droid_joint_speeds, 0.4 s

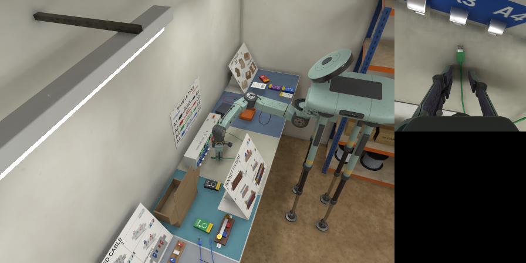R joints 4 100 -93 85 100 -88 67, 677 358 26, 0 0 -100, 24 -97 0, 36. Torso joints 602. Base. Camera 197 1523 1517, 34 -63 -70, -91 -41 -8

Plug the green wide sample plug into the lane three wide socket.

[-0.09, 0.05, 0.08, -0.29, 0.04, -0.14, -0.18, 0.70, 0.000, 0.000, 0.000, 0.000]
